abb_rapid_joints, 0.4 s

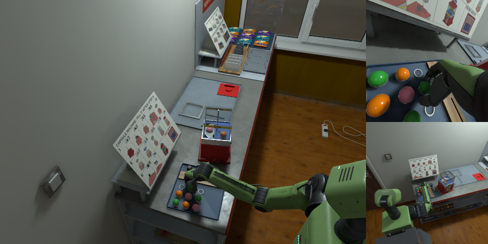R joints 24 17 83 -83 39, 581 -321 30, -7 13 -99, 74 -66 -14, 45, tips 15 17 124, 24 77 125, 7 77 125, -10 40 66. Torso joints 719. Base. Camera 335 426 1210, 26 -69 -67, -94 -34 -2
MoveAbsJ [24.1,17.1,83.3,-83.5,39.5], vmax, fine, tool0;
g_MoveTo 45.4;
Set_thumb [14.8,16.7,124.4];
Set_index [24.2,76.7,125.3];
Set_middle [6.7,77.4,125.2];
Set_ring [-9.8,40.4,65.7];
Set_torso [719.4];
Set_base [0.0,0.0,0.0];

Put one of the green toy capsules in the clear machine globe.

MoveAbsJ [23.9,17.2,82.9,-82.8,39.6], vmax, fine, tool0;
g_MoveTo 36.2;
Set_thumb [14.8,21.6,124.4];
Set_index [24.2,71.7,125.3];
Set_middle [6.7,72.4,125.2];
Set_ring [-9.8,40.4,65.8];
